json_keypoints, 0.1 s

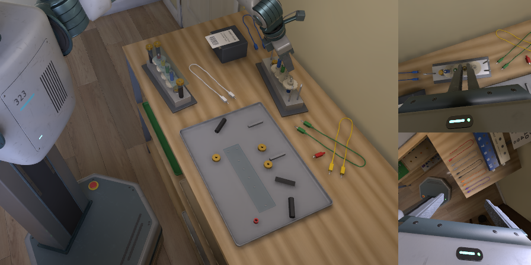R 332 -501 1228, 0 0 -100, 0 -100 0, 128. L 681 514 914, 37 21 -91, 49 -87 0, 13. Base. Camera 643 -458 1789, -17 57 -80, 97 26 -2
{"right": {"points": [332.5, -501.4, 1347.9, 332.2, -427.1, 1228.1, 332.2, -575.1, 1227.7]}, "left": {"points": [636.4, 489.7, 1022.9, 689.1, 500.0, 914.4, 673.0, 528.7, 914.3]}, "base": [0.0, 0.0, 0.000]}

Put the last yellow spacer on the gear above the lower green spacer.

{"right": {"points": [332.4, -501.2, 1347.9, 332.2, -427.0, 1228.1, 332.3, -575.0, 1227.8]}, "left": {"points": [636.6, 488.5, 1019.9, 686.2, 504.5, 911.3, 676.4, 521.9, 911.2]}, "base": [-0.1, -0.1, 0.000]}
